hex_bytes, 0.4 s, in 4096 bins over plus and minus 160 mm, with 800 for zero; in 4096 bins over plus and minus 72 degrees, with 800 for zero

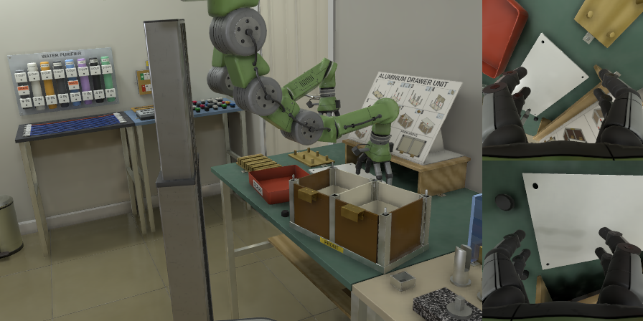R 411 551 1426, -6 97 21, -25 -22 94, 115, tips 18 -66 147, 18 65 147, -18 65 147, -18 -66 147. L 323 464 1723, 3 99 -13, 57 9 82, 112, tips 18 65 147, 18 -63 147, -18 -64 147, -18 64 147. Base. Camera 621, -2 30 95, 100 6 0

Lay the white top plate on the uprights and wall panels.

8008008008008008001718008008008008008008008008008008008006C0734B378577D6424167800800800800800800800800800800800800800800800
